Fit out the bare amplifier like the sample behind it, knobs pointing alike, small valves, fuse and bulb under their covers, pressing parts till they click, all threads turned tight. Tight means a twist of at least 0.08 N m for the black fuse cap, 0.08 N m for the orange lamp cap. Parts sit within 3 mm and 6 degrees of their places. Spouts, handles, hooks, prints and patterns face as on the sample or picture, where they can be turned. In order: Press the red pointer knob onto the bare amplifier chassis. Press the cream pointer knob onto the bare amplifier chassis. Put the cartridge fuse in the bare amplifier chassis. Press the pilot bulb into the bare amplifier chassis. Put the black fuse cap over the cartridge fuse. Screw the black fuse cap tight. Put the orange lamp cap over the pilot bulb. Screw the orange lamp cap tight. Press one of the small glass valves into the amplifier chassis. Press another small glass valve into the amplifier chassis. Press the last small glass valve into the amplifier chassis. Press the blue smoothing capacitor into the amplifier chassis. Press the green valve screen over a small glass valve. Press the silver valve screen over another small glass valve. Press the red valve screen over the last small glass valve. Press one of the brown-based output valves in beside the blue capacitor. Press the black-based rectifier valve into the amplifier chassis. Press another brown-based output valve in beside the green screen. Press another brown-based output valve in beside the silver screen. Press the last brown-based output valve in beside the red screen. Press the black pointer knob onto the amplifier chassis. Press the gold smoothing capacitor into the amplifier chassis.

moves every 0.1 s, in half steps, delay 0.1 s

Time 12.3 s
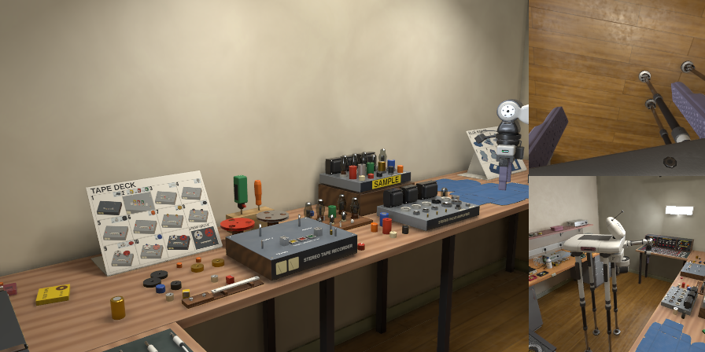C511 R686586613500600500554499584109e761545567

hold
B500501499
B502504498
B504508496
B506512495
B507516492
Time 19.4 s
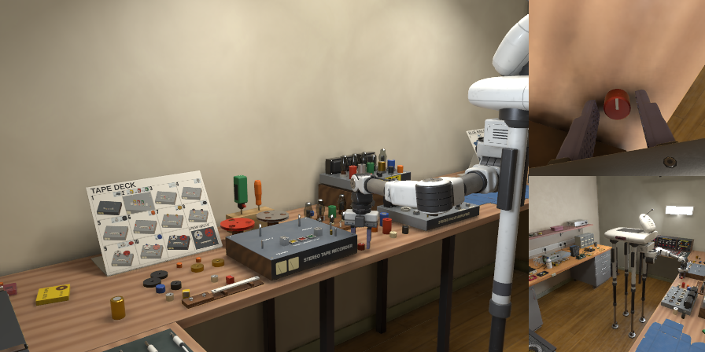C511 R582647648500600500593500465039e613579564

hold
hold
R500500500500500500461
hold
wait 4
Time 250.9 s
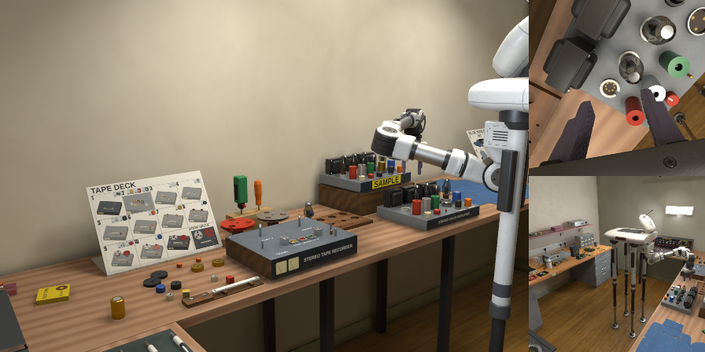C511 R647599729500600500598500480050e603553652

R391478487500514500500
R388494486500516500500
R387502488500516500500e486514460
R387508488501516502500e492494460
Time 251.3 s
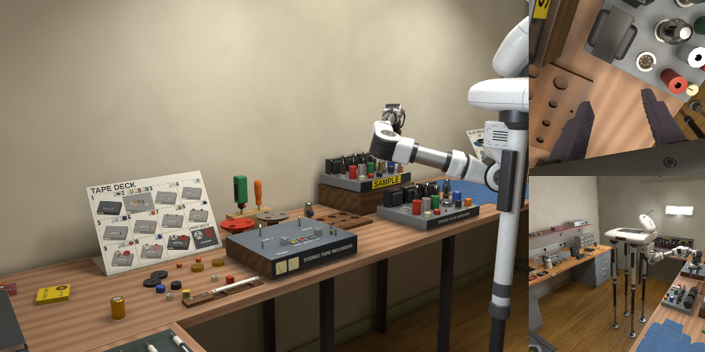C511 R625595726501600500595499470050e599555643

R387512488499516503500e497482467
R387518488500516500500e496494469
R389522488500516500500
R389526488501514502500
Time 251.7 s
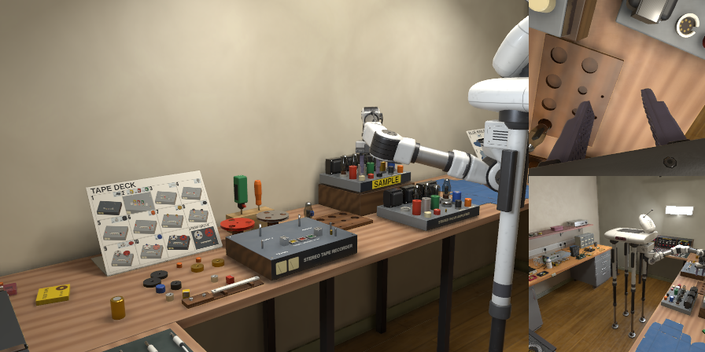C511 R602597724501600500591499460050e598554636

R391526489501516502500
R391530489501516502500e495520498
R391532489500516500500e497516503
R391534489500514500500e498516512
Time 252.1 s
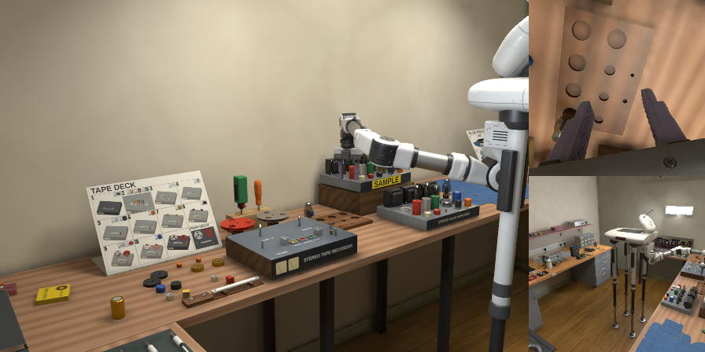C511 R581603721501600500587499450050e596559634

R391536489501516502500e499520518
R394538490501516502500e501522528
R397540491501516502500e503524533
R403542490501514502500e504520542
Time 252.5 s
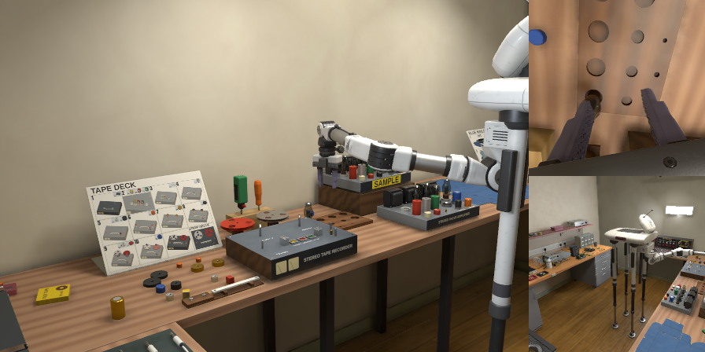C511 R559610719501600500581499441050e596563637

R413542493499514503500
R433538495501510502500
R455532497501508502500
R478518498
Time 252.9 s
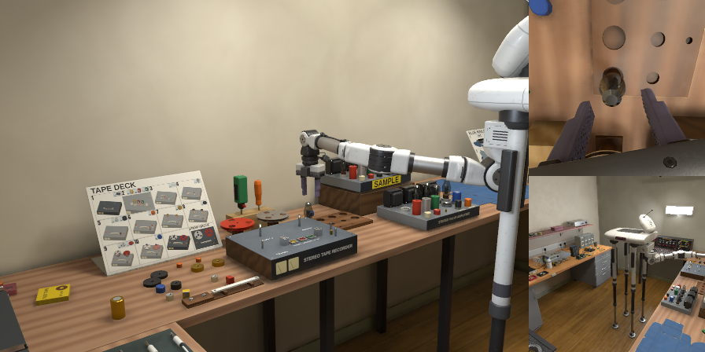C511 R543618717501600499576499434050e598567646

hold
R499500503
hold
hold
R503522501
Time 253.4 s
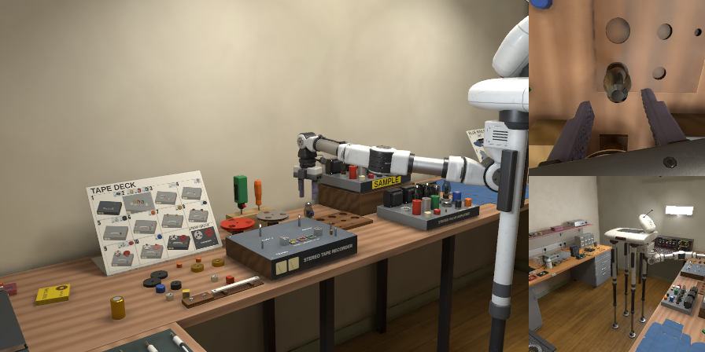C511 R541620717500600499575499433050e598568648

R503546501
R500572500
R498576501
R500568500
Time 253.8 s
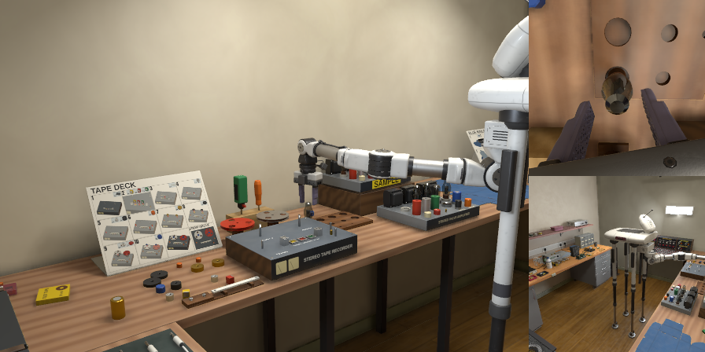C511 R542628717500600499575500433050e598572647

R500548500
R500524500
hold
R500500500
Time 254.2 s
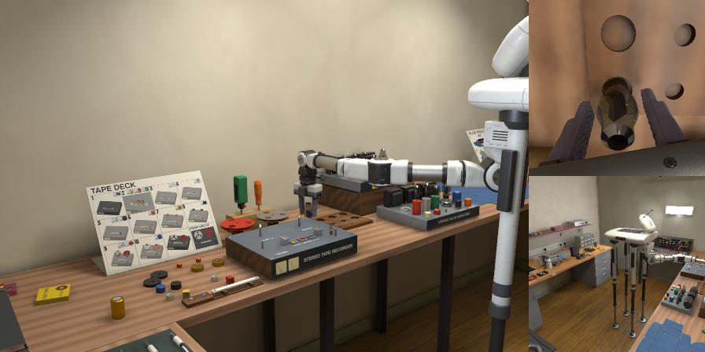C511 R542638717500600499575499433050e598578647

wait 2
R500500500500500500460
R500500500500500500460
R500500500500500500460
R500500500500500500460
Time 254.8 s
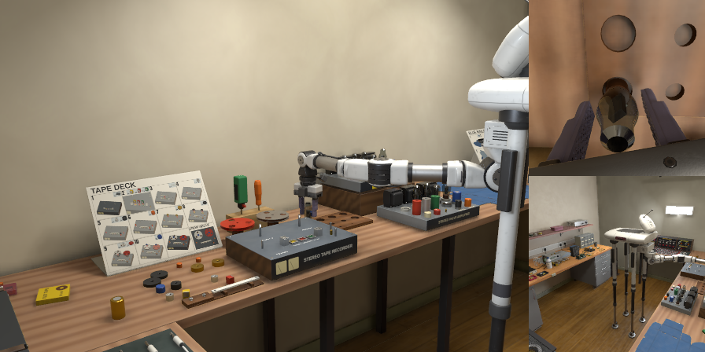C511 R542638717500600500575500433048e598578647

R500500500500500500463
hold
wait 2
R500480500
R503458501500498500500
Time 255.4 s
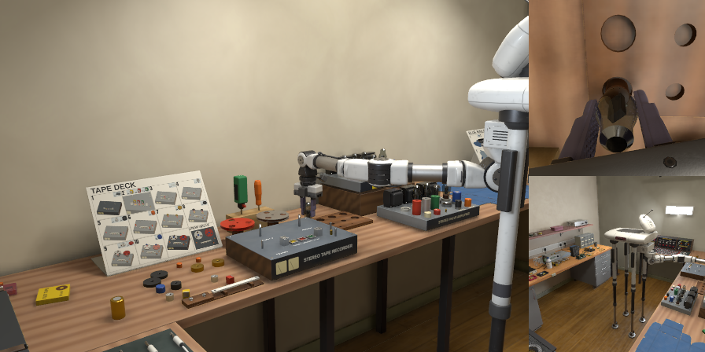C511 R542638717500600500575500433036e598578647

R520434502500490500500e497456486
R546426501500482500500e491452467
R574428502500476500500
R596440502499474498500
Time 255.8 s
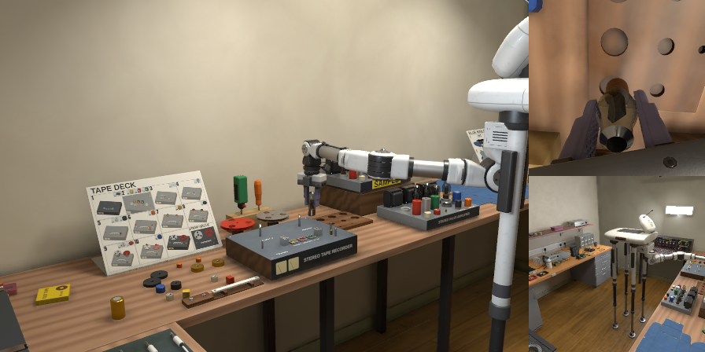C511 R547625718500600500580500440036e597571644

R609456502499474498500
R614464505499474498500e496480458
R618474503499474498500e497480467
R619478505499474498500e499484477
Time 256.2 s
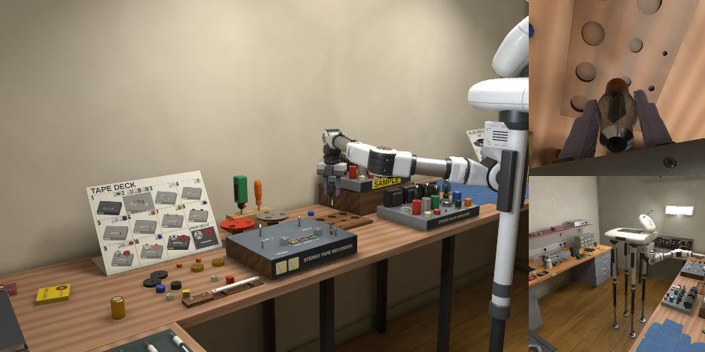C511 R569617718499600500589500455036e595567633

R619484505501474497500e499488483
R621488504501472497500e501490491
R621490504499472498500e502488499
R622494506500474500500e502488506
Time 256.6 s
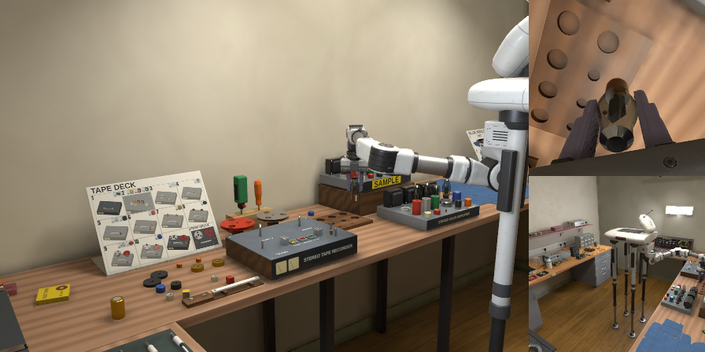C511 R592613719500600500596500472036e595564629

R622498506500474500500e503488512
R622502506499474498500e503492518
R621506504499474498500e505492528
R619510505499474498500e506496536
